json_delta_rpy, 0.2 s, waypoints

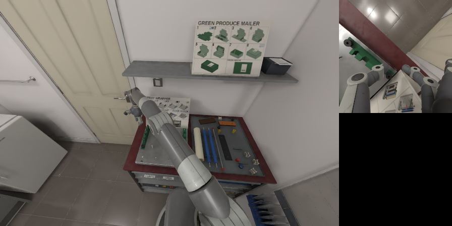R 653 504 153, -4 10 -99, 76 65 3, 35, tips 0 -30 176, 30 124 157, 0 28 178, -30 125 157. Base. Camera 22 165 891, 72 7 -69, 10 -99 0

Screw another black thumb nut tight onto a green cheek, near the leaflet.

{"arm": {"position": {"x": 2.9, "y": -8.7, "z": -2.3}, "rotation": {"roll": -1.0, "pitch": 0.0, "yaw": 8.5}, "thumb": {"thumb_x": 0.0, "thumb_y": -0.1, "thumb_z": -0.1}, "index": {"index_x": 0.0, "index_y": 0.1, "index_z": -0.1}, "middle": {"middle_x": 0.0, "middle_y": -0.7, "middle_z": -0.1}, "ring": {"ring_x": 0.0, "ring_y": 0.1, "ring_z": 0.3}}}
